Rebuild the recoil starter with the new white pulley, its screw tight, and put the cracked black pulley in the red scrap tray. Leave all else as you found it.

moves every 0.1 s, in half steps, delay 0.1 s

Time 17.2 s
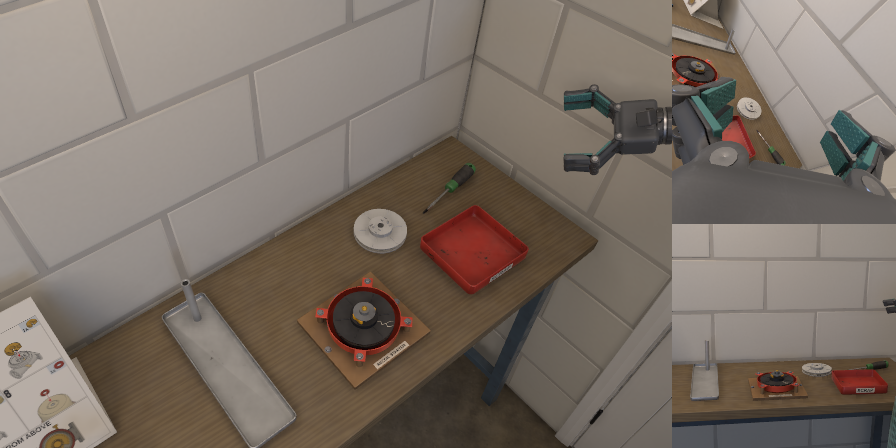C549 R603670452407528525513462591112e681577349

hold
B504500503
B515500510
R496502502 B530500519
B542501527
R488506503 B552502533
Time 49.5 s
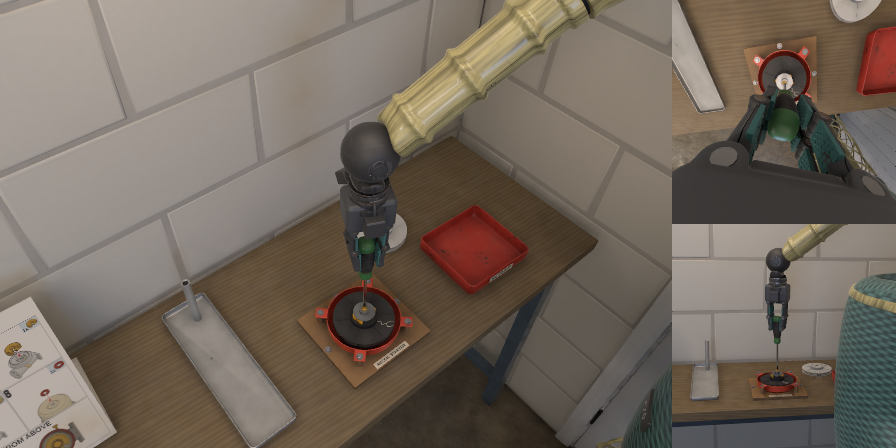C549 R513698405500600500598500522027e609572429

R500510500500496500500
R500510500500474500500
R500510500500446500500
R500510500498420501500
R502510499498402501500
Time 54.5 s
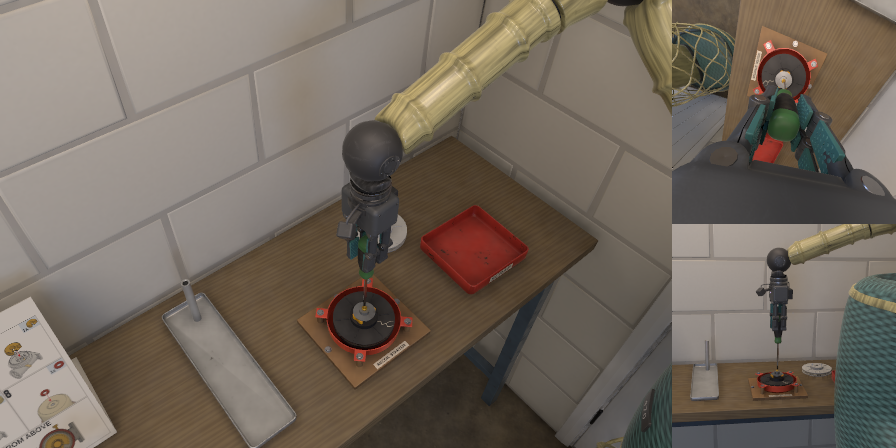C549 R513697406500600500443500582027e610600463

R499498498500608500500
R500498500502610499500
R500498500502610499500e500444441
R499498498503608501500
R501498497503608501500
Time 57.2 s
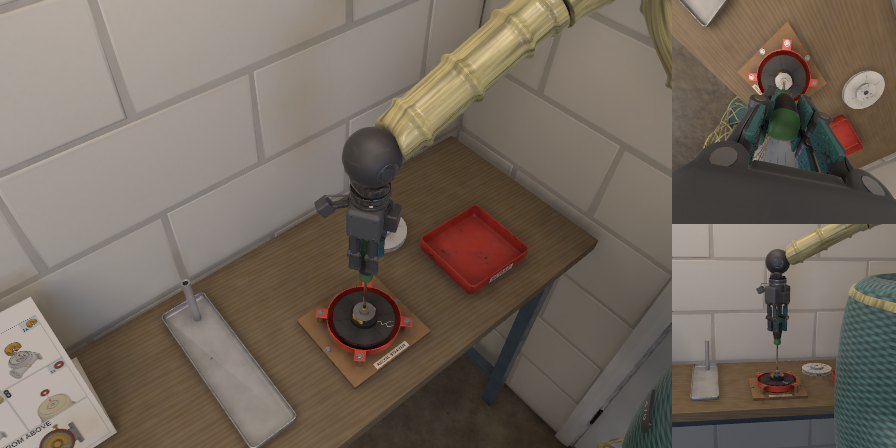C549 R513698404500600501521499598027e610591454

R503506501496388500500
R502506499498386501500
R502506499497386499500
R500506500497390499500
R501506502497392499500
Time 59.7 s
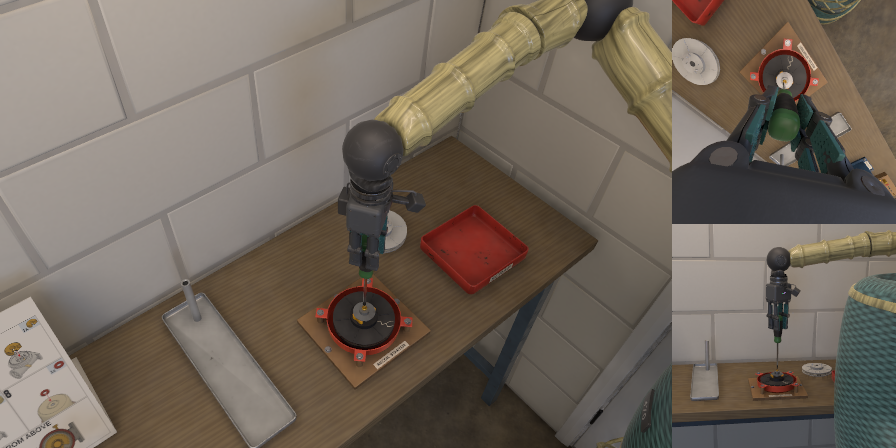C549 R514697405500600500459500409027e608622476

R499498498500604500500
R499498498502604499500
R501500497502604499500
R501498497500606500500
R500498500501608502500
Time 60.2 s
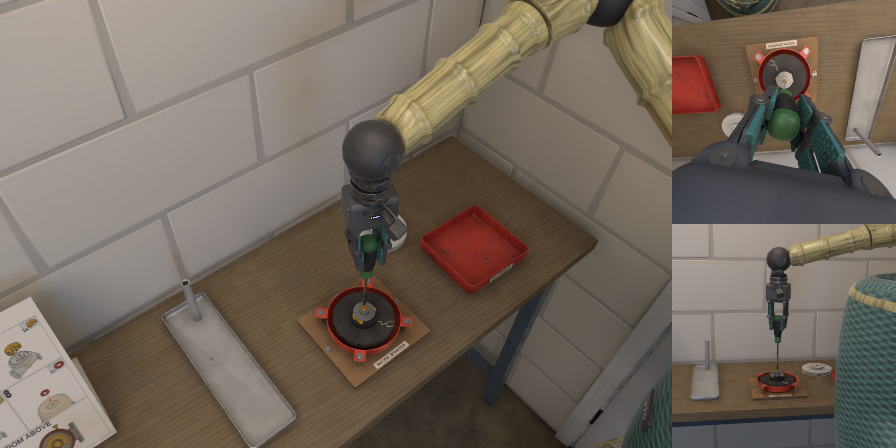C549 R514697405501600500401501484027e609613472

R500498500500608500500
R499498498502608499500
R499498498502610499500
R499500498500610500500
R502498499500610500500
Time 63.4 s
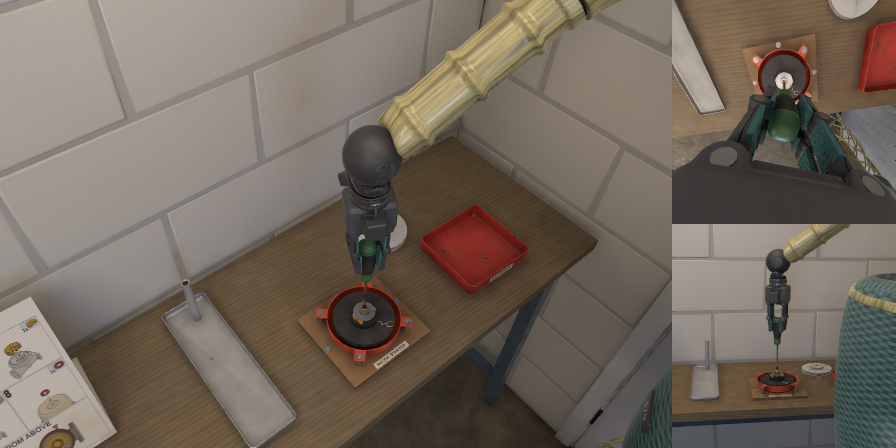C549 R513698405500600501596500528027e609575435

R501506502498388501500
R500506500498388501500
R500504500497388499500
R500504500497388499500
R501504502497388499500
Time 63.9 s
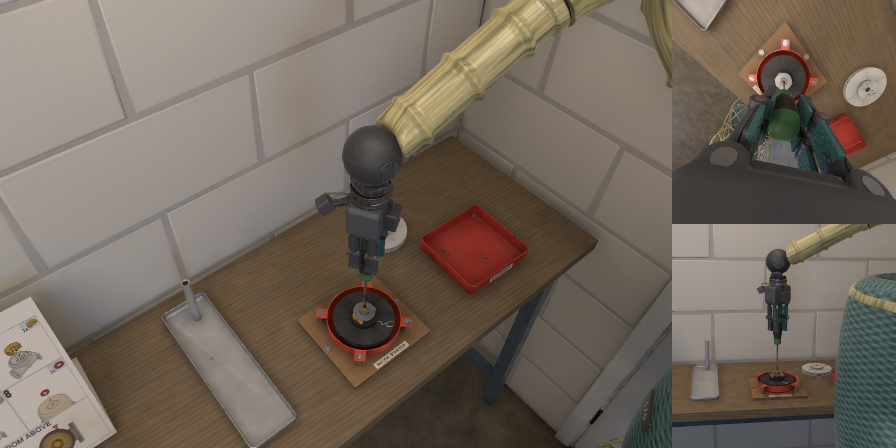C549 R513698405500600501525499597027e610589453

R503504501497388499500
R503504501497388499500
R500504500497388499500e498548536
R500504500499388498500
R502504499500390500500
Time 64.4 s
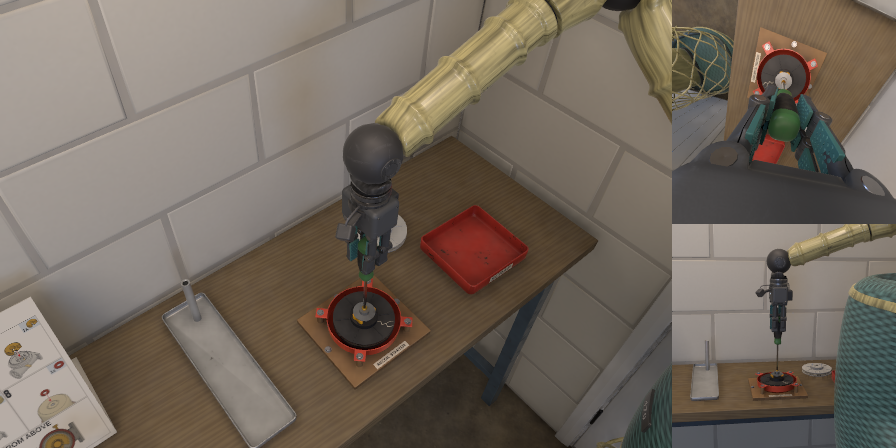C549 R513698405500600500429500570027e610603465

R500504500498392501500
R500504500497392499500
R500504500499392498500
R502504499500392500500
R502504499500394500500
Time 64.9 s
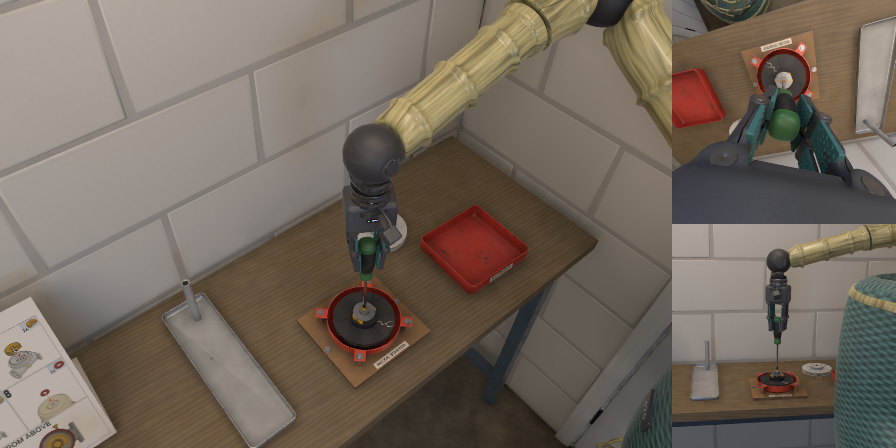C549 R513698405500600500403500478027e609614472

R503504501499394498500
R501504502499392498500
R501504502499392498500
R502504499501394497500
R502504499502394499500
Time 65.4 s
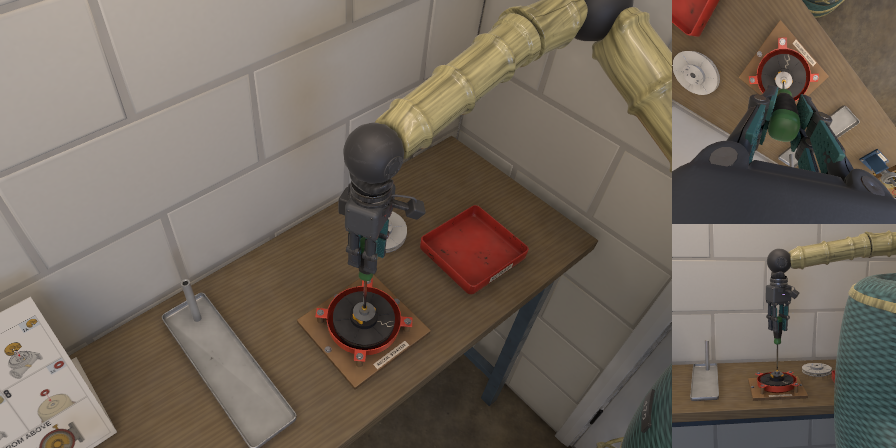C549 R513698405499600499465499406027e608623477

R501504502502392499500
R502500504499412498500
R501490502502454499500
R500486500502498499500
R501488497502536499500
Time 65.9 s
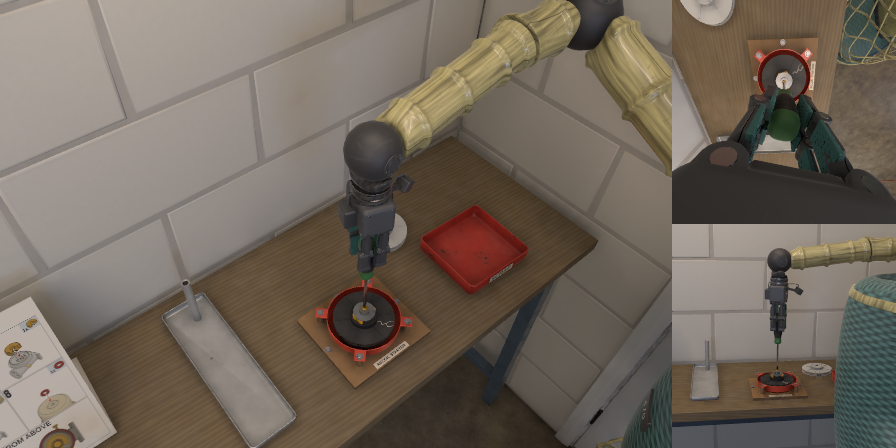C549 R514697406500600500533500406027e608629479

R501496497502566499500
R499498498502588499500
R500500500500600500500
R499498498500604500500
R499498498500604500500
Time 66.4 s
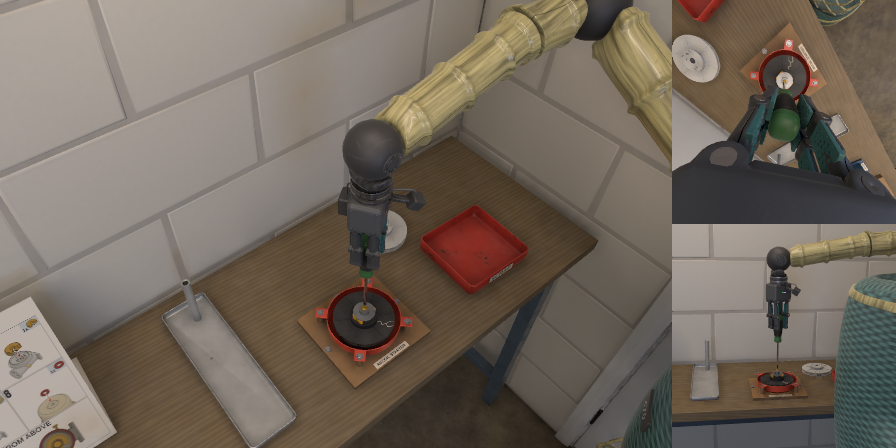C549 R514696405500600500462500408027e608623477

R499498498500604500500
R499500498500602500500
R500498500502602499500
R502498499502604499500
R501498497500608500500
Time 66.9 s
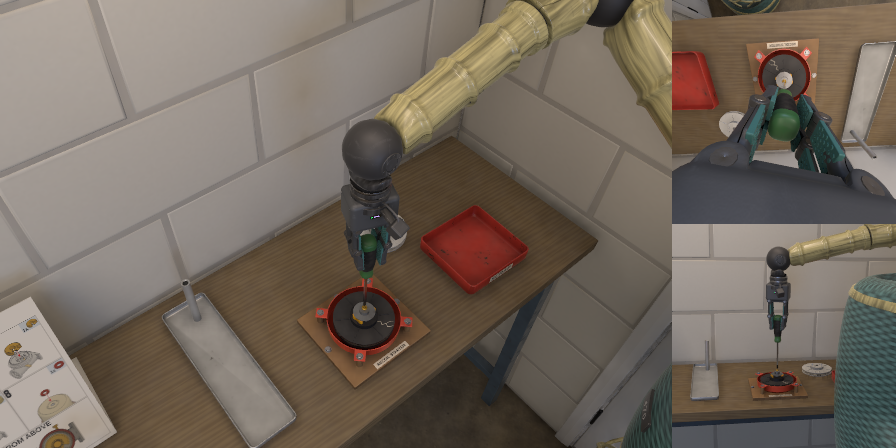C549 R513696405501600500402501479027e609614472

R499498498500608500500
R500498500502608499500
R500500500502610499500
R499498498503610501500
R499498498501610502500
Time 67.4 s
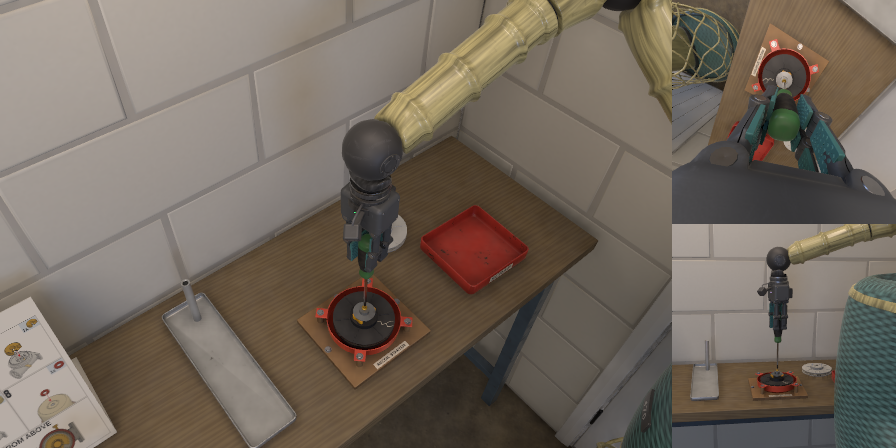C549 R513696405500600500431500573027e610603466

R501498497500608500500
R501498497500608500500
R499498498502610499500
R499500498502610499500
R499500498500608500500
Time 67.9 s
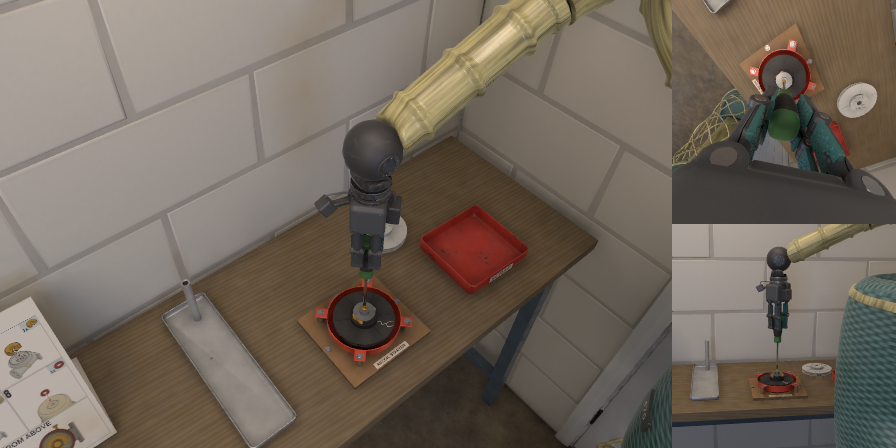C549 R513696405500600500527500596027e611590455

R500498500500608500500
R500498500502610499500
R501498497502606499500
R501498497502590499500
R499498498500570500500
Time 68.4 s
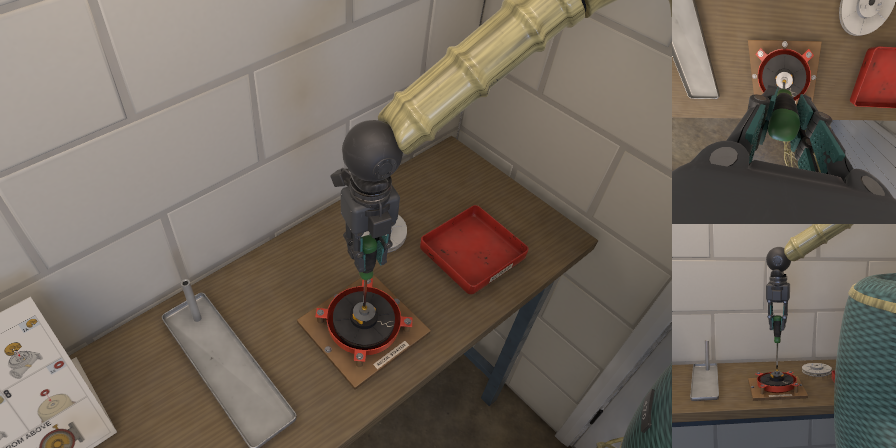C549 R513696405500600500595500530027e611577439

R500498500500540500500
R501500502
R500500500
hold
hold
R500500500
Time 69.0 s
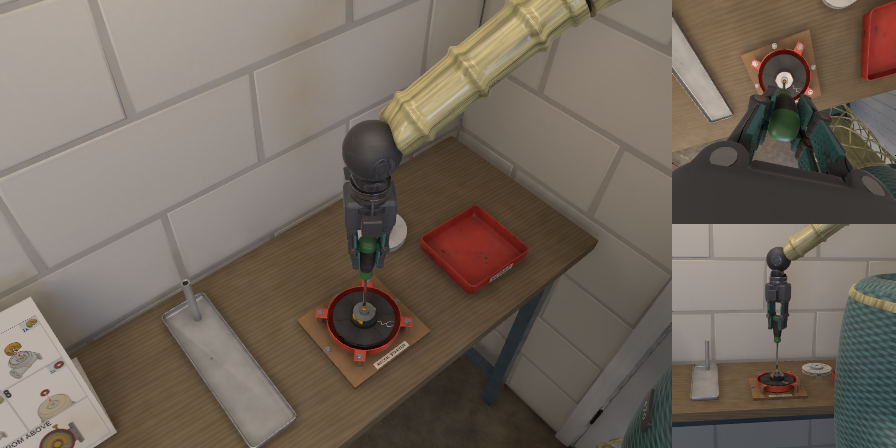C549 R513696405500600500600500506027e610573433

R500502500
R502510499500502500500
R502514499500494500500
R500510500500454500500
R500506500500412500500e502538560
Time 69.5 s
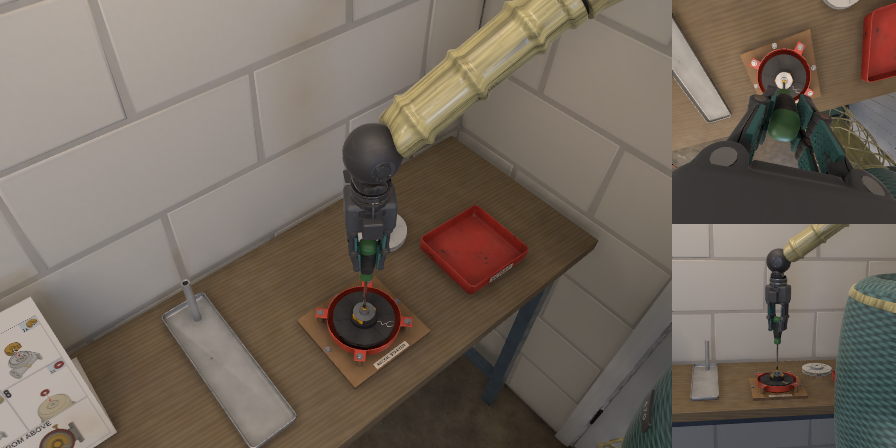C549 R513698405500600500599500511027e609574433

R499506503498392501500
R501506502498388501500
R500504500498388501500
R500504500498388501500e501556563
R500504500497388499500
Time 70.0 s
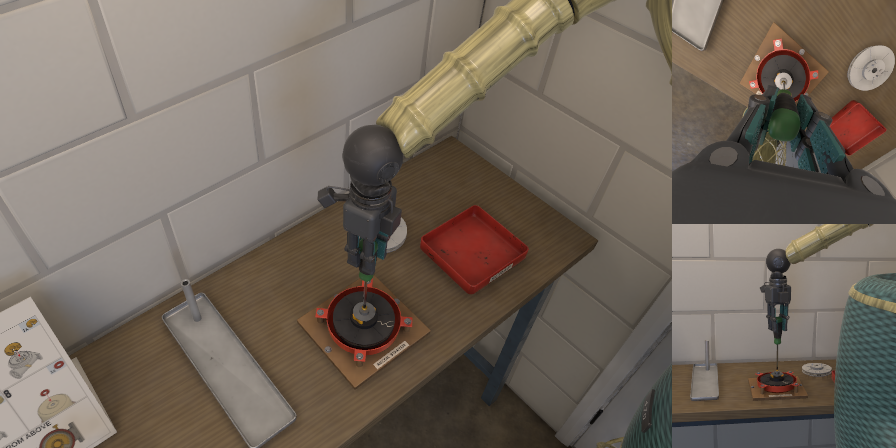C549 R513698405500600501544499590027e610586450

R501504502497388499500
R501504502497386499500
R501504502497386499500
R500504500497388499500
R500504500498388501500
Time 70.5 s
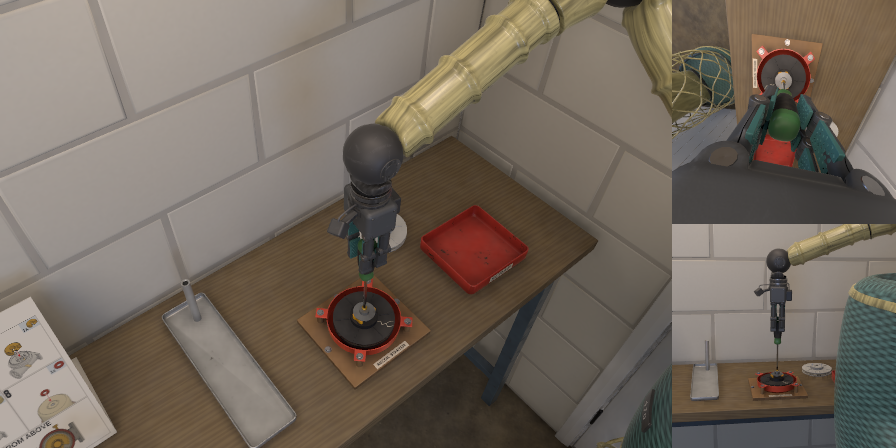C549 R513698405500600500445500583027e610600464

R500504500500390500500
R500504500499392498500
R500504500499392498500
R500504500498394501500
R501504502498394501500
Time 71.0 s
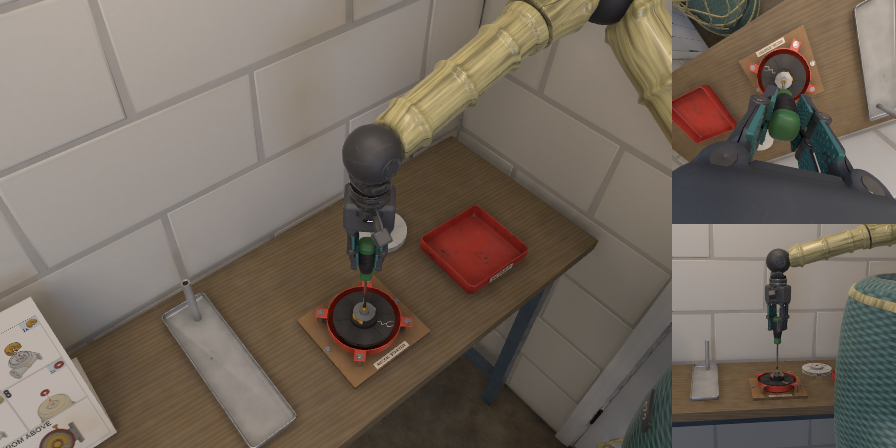C549 R513698405500600500400500497027e609612471

R500504500500392500500
R500504500499392498500
R500504500499394498500
R503504501500394500500
R503504501500392500500
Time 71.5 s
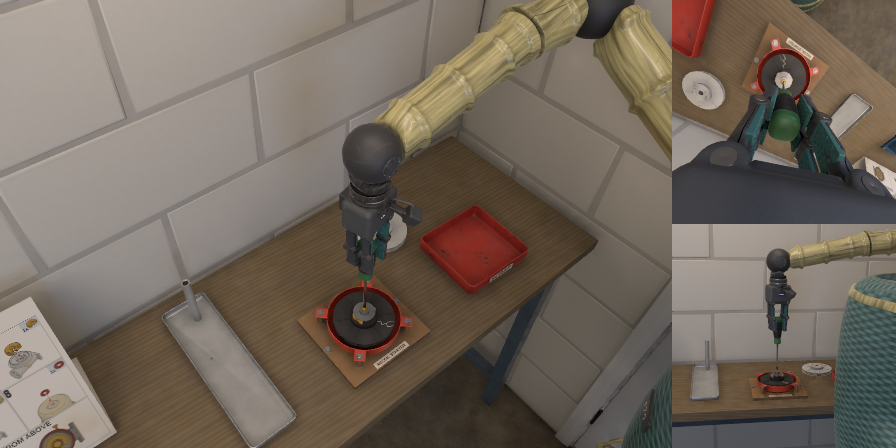C549 R513698405500600500447500415027e608622476

R501504502500392500500
R501504502502394499500
R501500502502414499500
R501490502502454499500
R500486500502498499500
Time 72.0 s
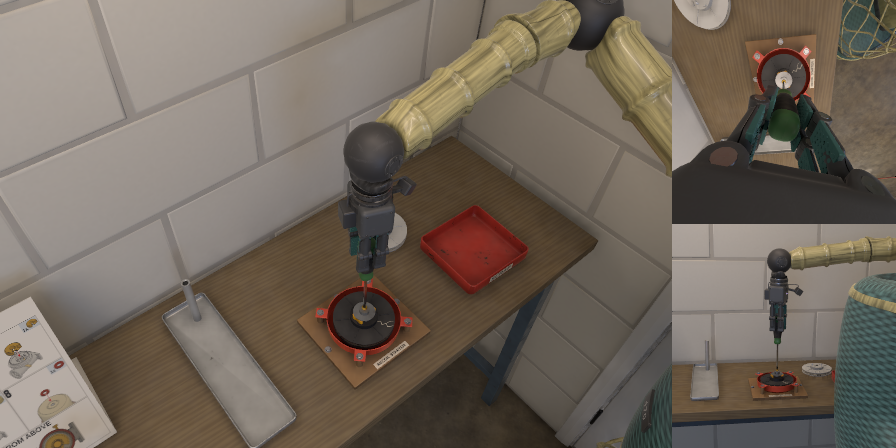C549 R513698405500600499532499405027e608629479

R501488497502536499500
R500496496502564499500
R499498498502586499500
R500500500500600500500
R500498500500604500500
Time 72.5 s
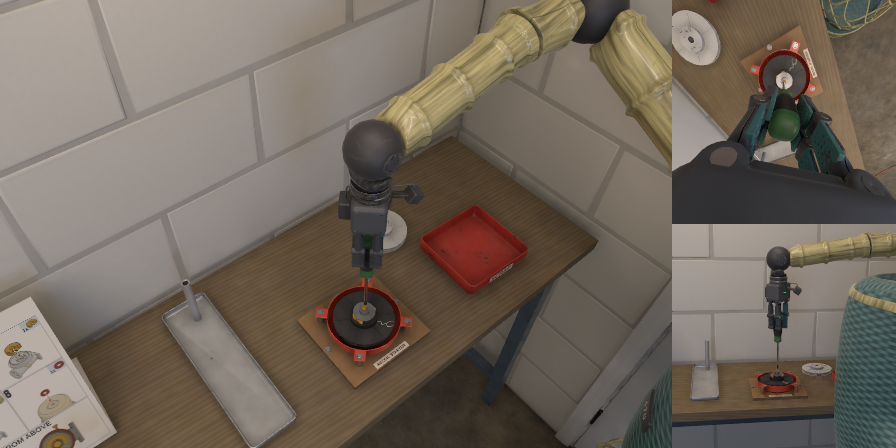C549 R513696405500600500481500402027e608625477

R500498500500604500500
R499498498502604499500
R501500497500604500500
R499498498500606500500
R500498500500608500500
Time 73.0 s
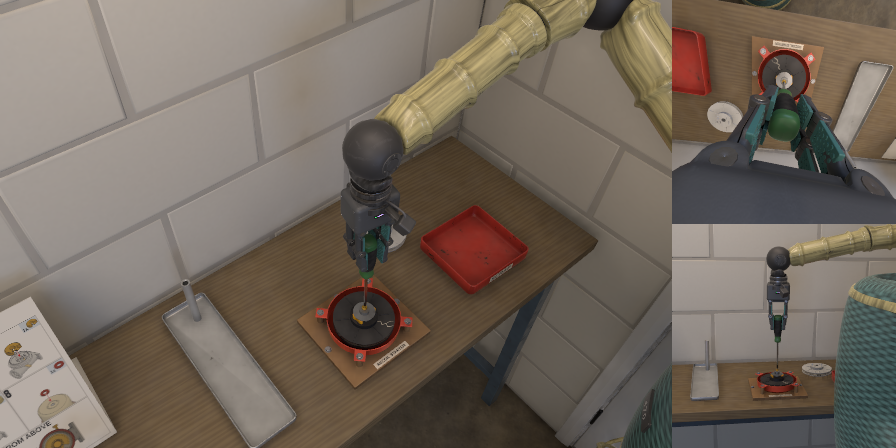C549 R513696405500600500408500461027e609616474

R500498500502610499500
R499498498502610499500
R499498498500610500500
R502498499500610500500
R502498499502608499500
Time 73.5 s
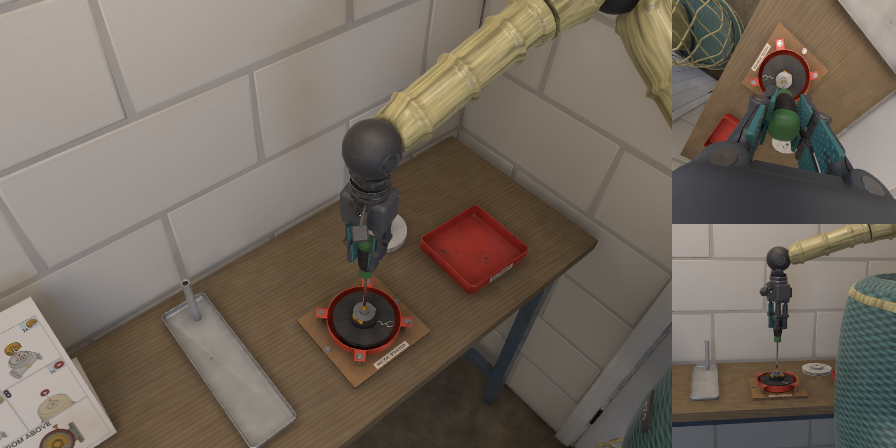C549 R513696405500600499419501559027e610606468

R499500498502608499500
R499500498502610499500
R499498498503610501500
R500498500501610502500
R502498499500608500500
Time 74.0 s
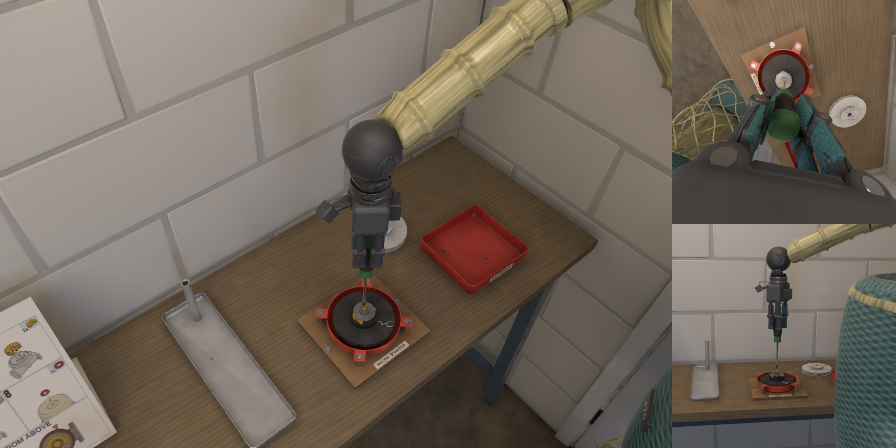C549 R513696405500600500508500600027e611593458

R501498497500608500500
R499498498502610499500
R499498498502610499500e496444427
R499498498502604499500
R500498500502588499500
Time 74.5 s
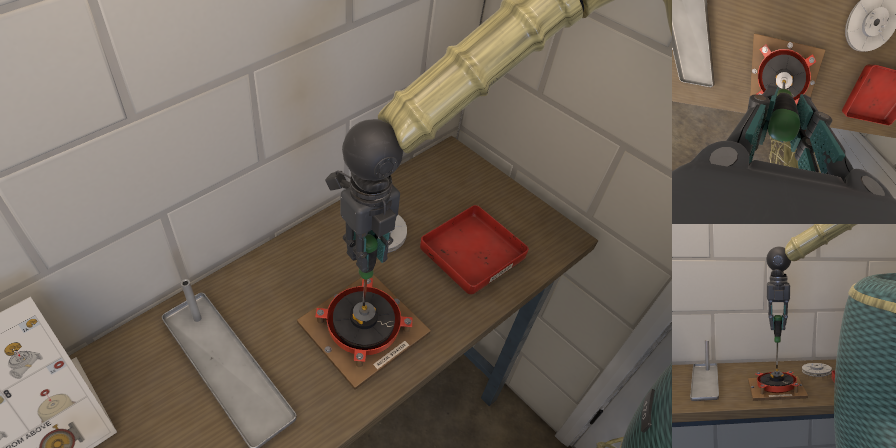C549 R513696405500600500589500545027e611580442

R500500500500568500500e497478464
R500500500500536500500
R500500500500512500500
hold
hold
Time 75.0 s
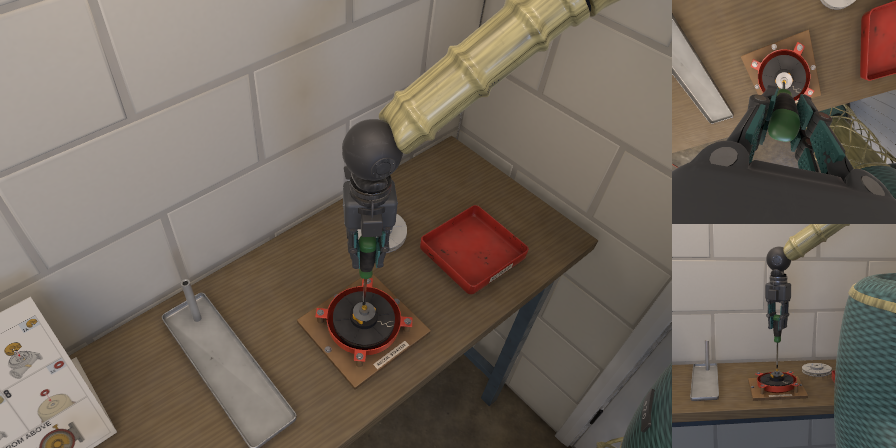C549 R513696405500600500600500505027e610574433

R502500499
R504504498
R504510498
R501514497500492500500
R499510498500454500500
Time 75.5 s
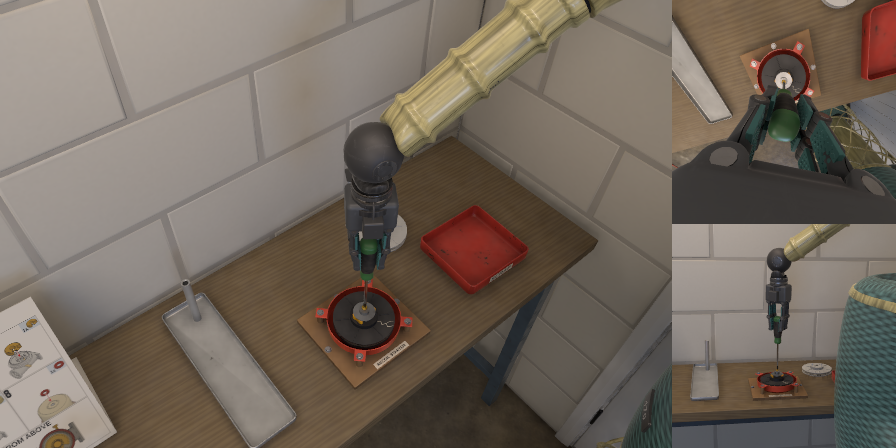C549 R514697405500600500600500506027e610574433

R500508500500412500500
R500506504497392499500
R500506504496388500500
R501506502498388501500
R502506499498388501500
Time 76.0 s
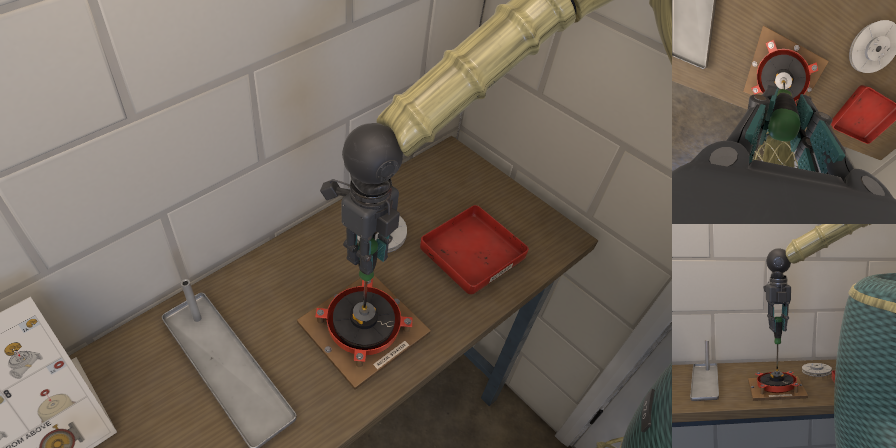C549 R513698405500600500562500579027e610585448

R500506500497388499500
R500506500497388499500
R501506502497388499500
R500506500497388499500
R500504500497388499500
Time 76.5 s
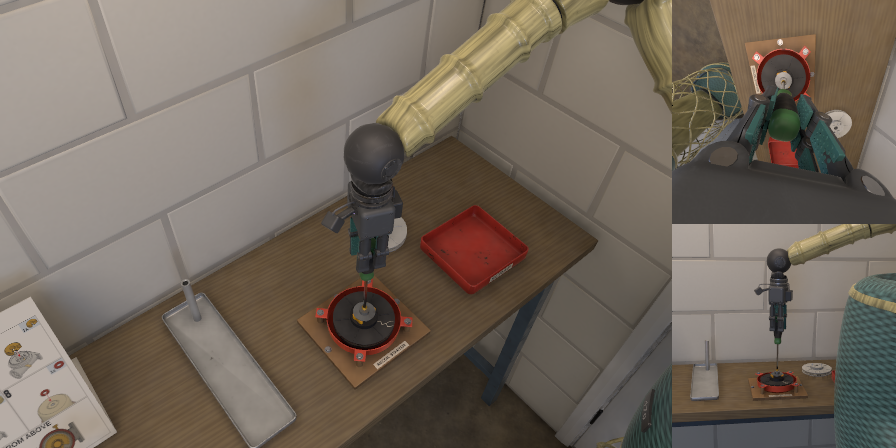C549 R514698405500600500464500593027e610599463

R498504501499388498500
R500504500497388499500
R500504500498392501500
R500504500498392501500
R500504500499392498500
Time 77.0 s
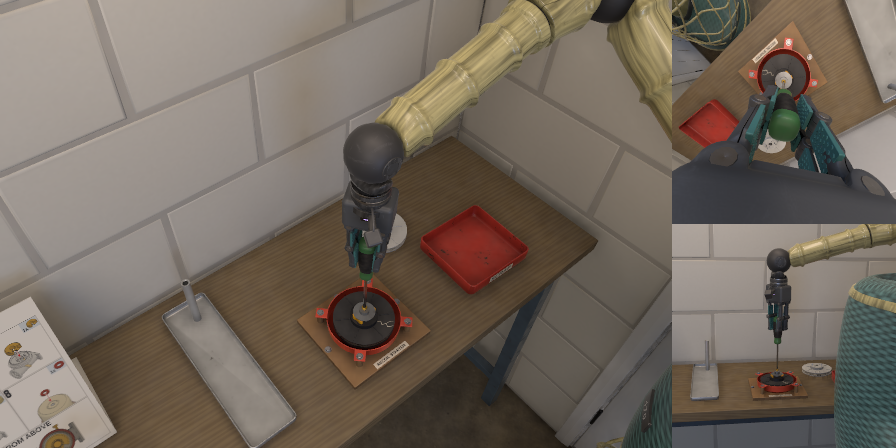C549 R513698405500600500402500517027e609611471

R500504500499394498500
R500504500500394500500
R502504499500392500500
R502504499499392498500
R500504500499394498500
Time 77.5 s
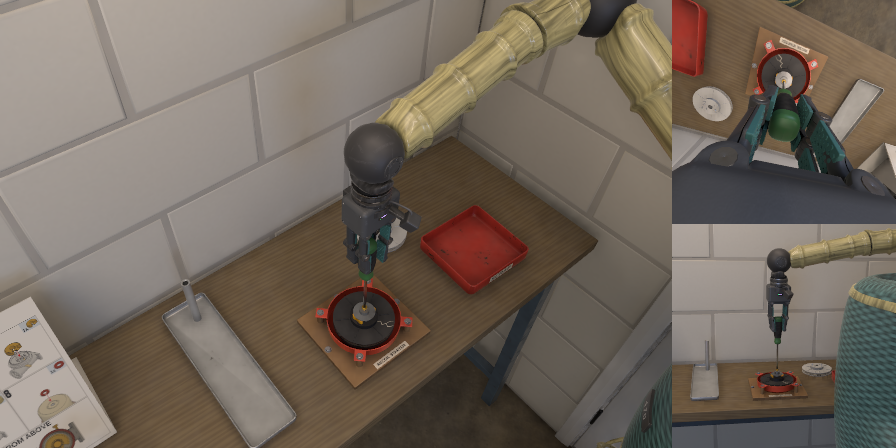C549 R513698405499600500432500427027e609621476

R502504499499394498500
R502504499500392500500
R503504501500392500500
R501500502501412497500
R500492500502454499500
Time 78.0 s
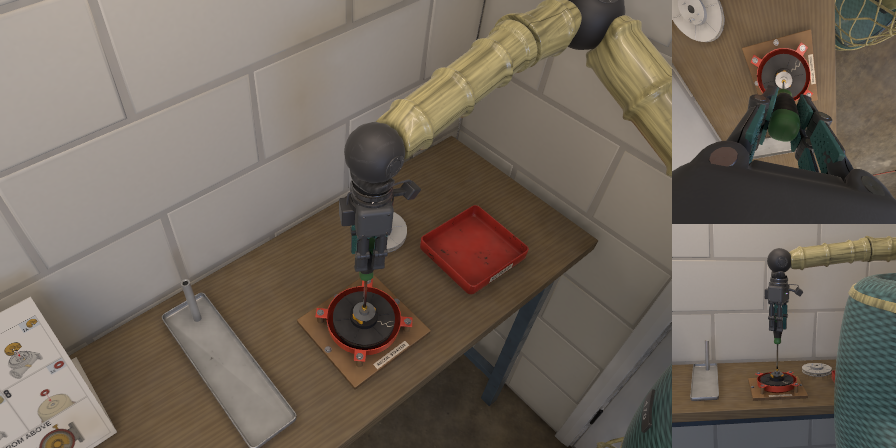C549 R514698405499600499522500403027e608629479

R500486500502500499500
R502488499502538499500
R501494497502564499500
R499498498500586500500
R499500498500600500500
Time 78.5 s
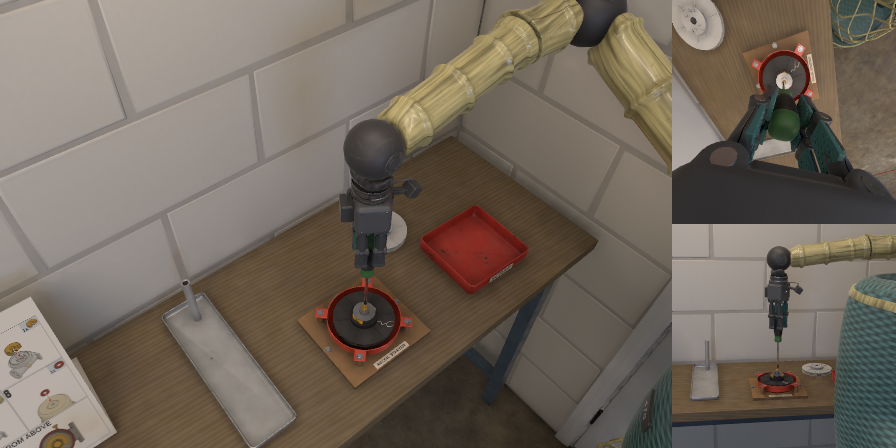C549 R514696405500600500499500400027e608627478

R500500500500604500500
R499498498500604500500
R500498500500604500500
R500498500502604499500
R501498497502604499500
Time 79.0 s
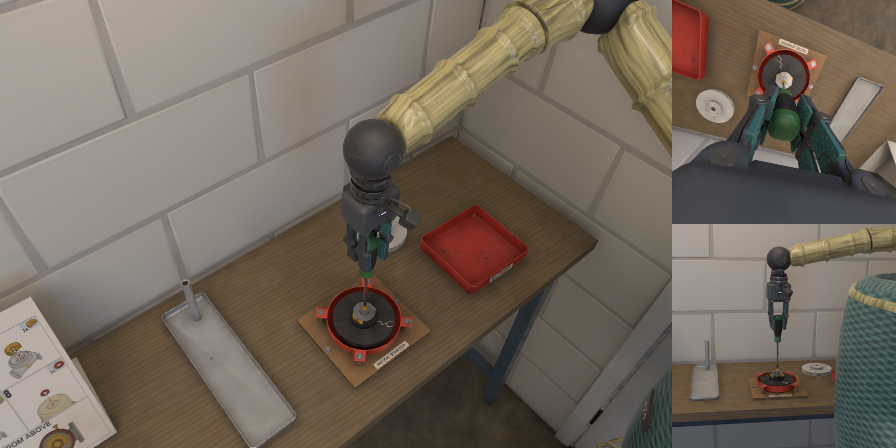C549 R514696405500600500417500444027e609619475

R499498498500604500500
R499498498500606500500
R500498500500608500500
R502500499502608499500
R499498498502608499500
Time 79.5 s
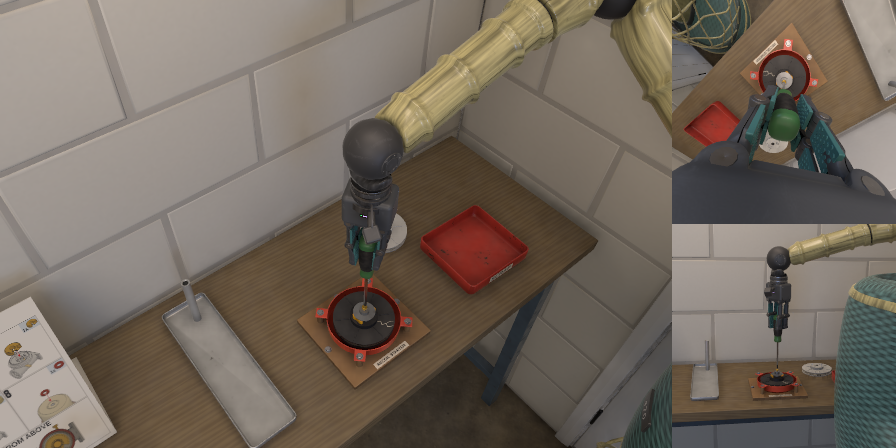C549 R513696405500600499408500539027e610609470

R499498498500610500500
R500498500500610500500
R502498499502610499500
R501498497502608499500
R499498498503608501500
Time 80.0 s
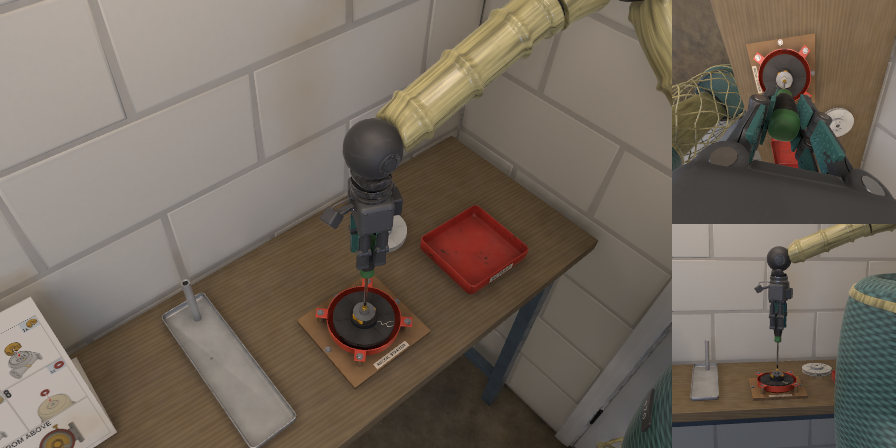C549 R514696405500600500486501599027e611597461

R499500498503610501500
R500498500500610500500
R500498500500608500500
R499498498502608499500
R501500497502606499500
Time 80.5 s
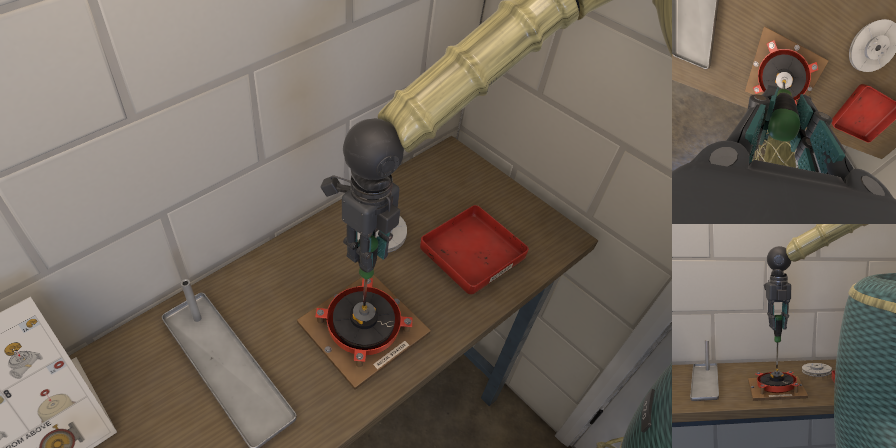C549 R513696405500600500577500564027e611584448

R499498498502592499500
R500498500500570500500
R500498500500540500500
hold
hold
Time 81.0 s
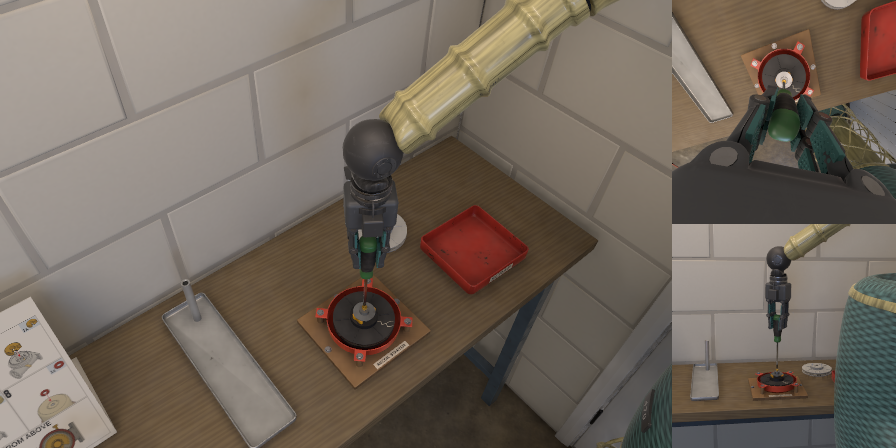C549 R513696405500600500600500505027e611574435

hold
R500510500
R502520499500492500500
R502516499500454500500e497522528
R501508502500412500500e502538558
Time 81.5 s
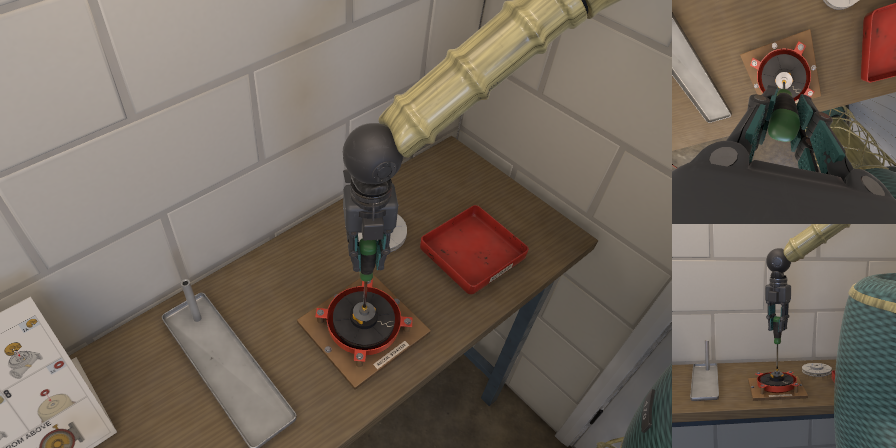C549 R513697405500600500599500512028e610575435

R501508502498392501500e502552574
R500508504497388499500
R501508502498386501500
R500506500498386501500
R500506500497388499500
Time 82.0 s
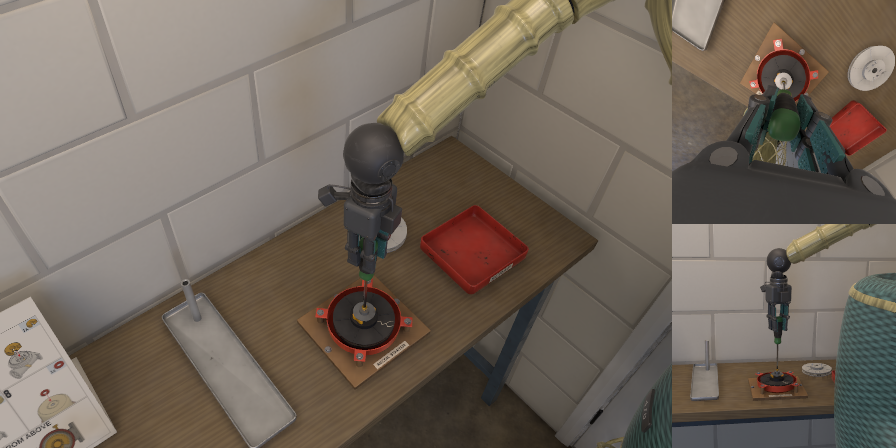C549 R514697405499600501544500590027e611587452

R501506502497388499500
R501506502497388499500
R500506500500386500500
R500506500500386500500
R498506501499388498500
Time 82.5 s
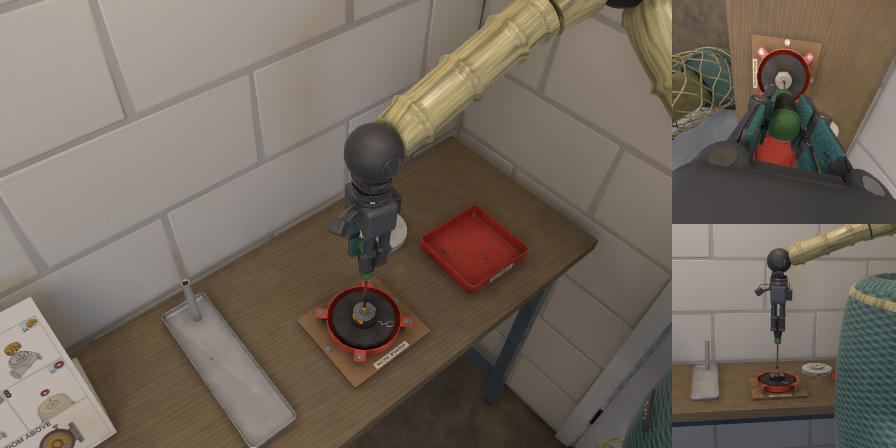C549 R514697405500600500445500583027e610602465

R498506501499390498500
R500506500500392500500
R500506500500392500500
R500506500500392500500
R500506500500392500500
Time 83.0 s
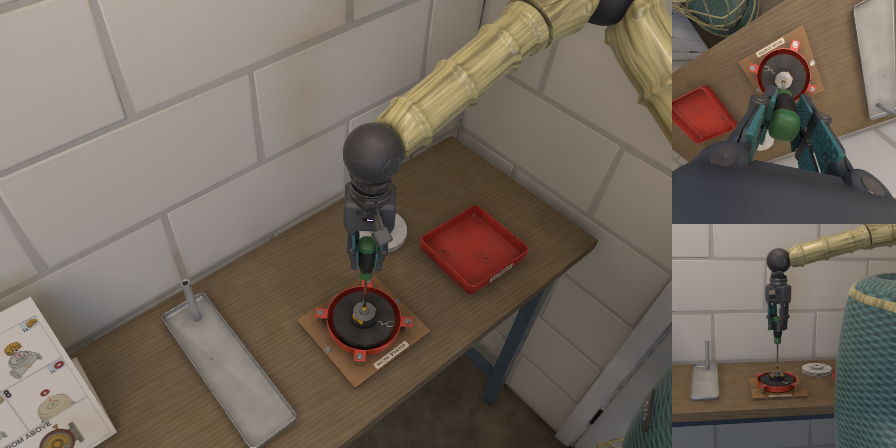C549 R513697405500600500400500498027e609613472

R500506500500392500500
R500506500500392500500
R500506500500392500500
R500506500500392500500
R501504502500394500500
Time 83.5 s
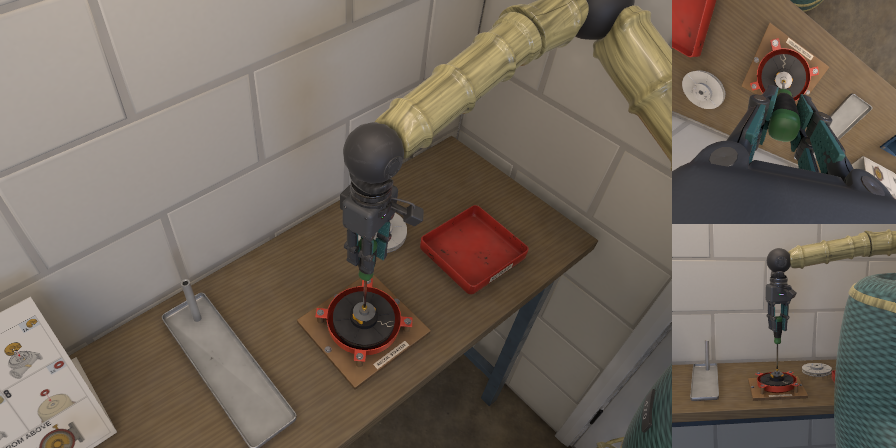C549 R513697405500600500448500415027e608622476

R501504502500394500500
R501504502500392500500
R500504500502412499500
R500504500502454499500
hold
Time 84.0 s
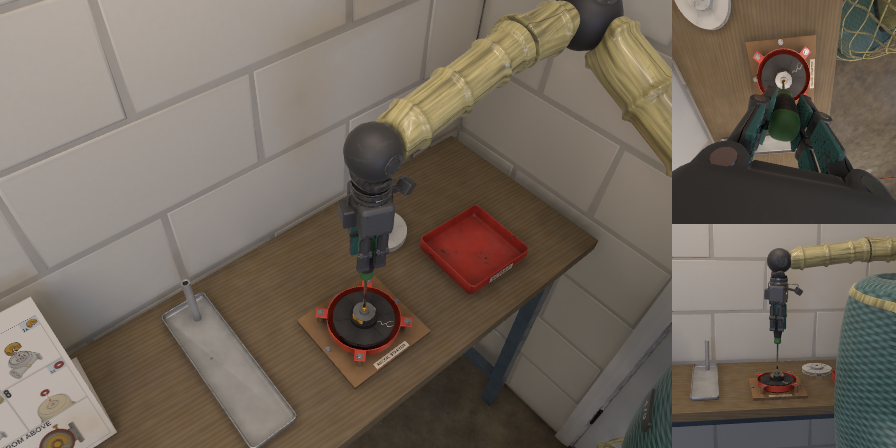C549 R513697405500600499532499405027e607629479

hold
R500492500
R500480500
R500470500
R501470497502504499500
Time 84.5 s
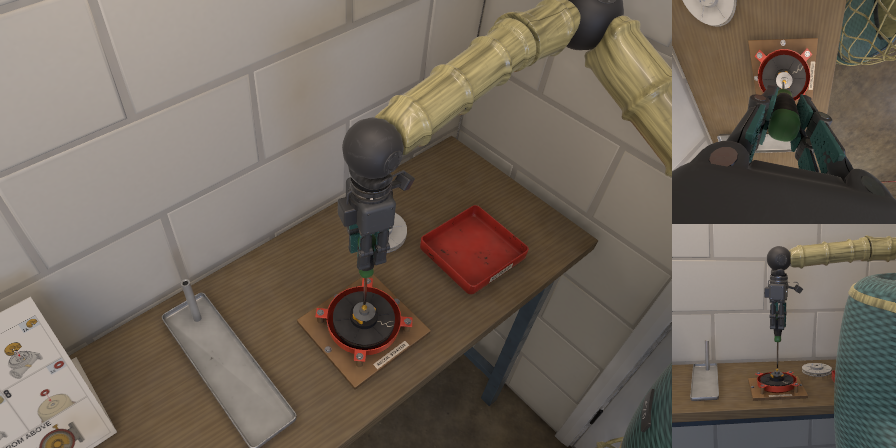C549 R513695405500600500533500406027e608629479

R501482497500524500500
R499494498500550500500
R500500500500576500500
R500500500500594500500
R501498497500600500500
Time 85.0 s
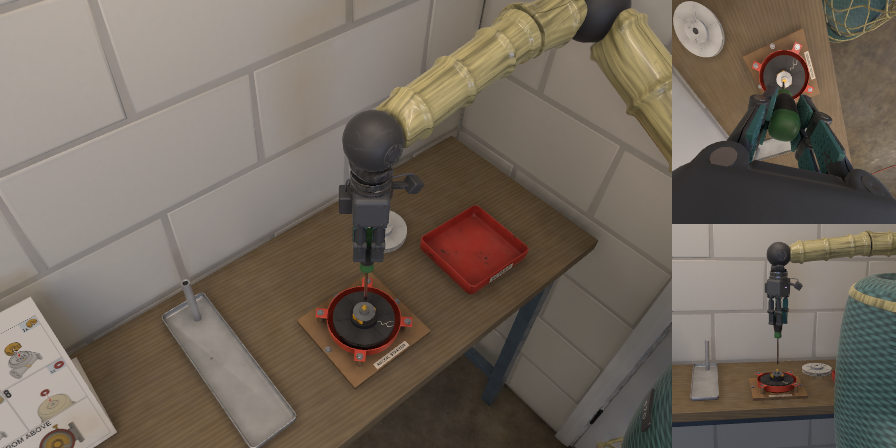C549 R513692405500600500490500401027e608624478

R502498499502602499500
R500498500502602499500
R499498498500602500500
R499498498500602500500
R500500500500602500500
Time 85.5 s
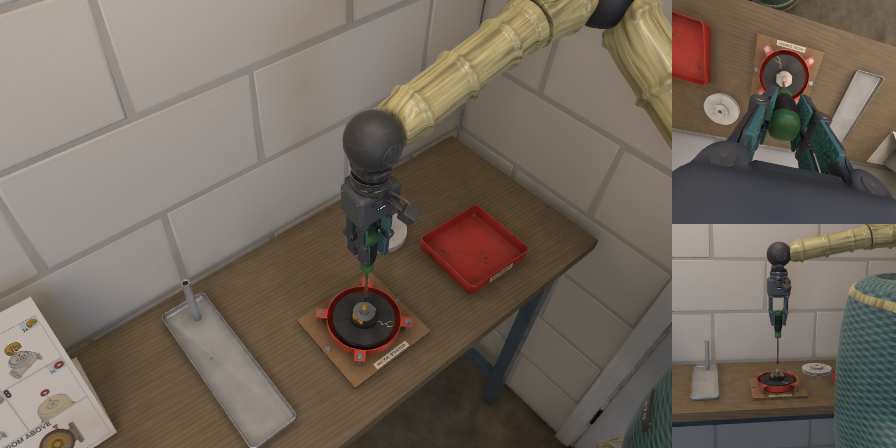C549 R514692405500600500413500451027e610616474

R500500500502602499500
R502498499502600499500
R499498498500586500500
R497498499500566500500
R484494498500542500500
